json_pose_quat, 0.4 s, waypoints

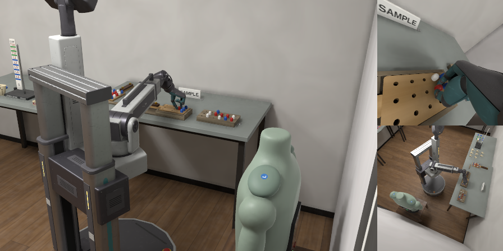R 641 196 834, 1 0 -100, 91 -42 1, 0, tips 14 38 121, 16 64 123, 7 32 70, -8 29 65, -17 31 57. Base. Camera -931 -1347 1673, 67 62 -40, 69 -73 2
{"arm": {"position": [0.641, 0.196, 0.834], "rotation": [0.002, 0.841, 0.540, 0.004], "gripper": 0.000, "thumb": [0.014, 0.038, 0.121], "index": [0.016, 0.064, 0.123], "middle": [0.007, 0.032, 0.070], "ring": [-0.008, 0.029, 0.065], "little": [-0.017, 0.031, 0.057]}, "base": [0.000, 0.000, 0.000]}

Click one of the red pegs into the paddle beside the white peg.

{"arm": {"position": [0.644, 0.184, 0.858], "rotation": [0.000, 0.842, 0.540, 0.002], "thumb": [0.013, 0.036, 0.120], "index": [0.014, 0.068, 0.123], "ring": [-0.008, 0.029, 0.064], "little": [-0.017, 0.031, 0.056]}}
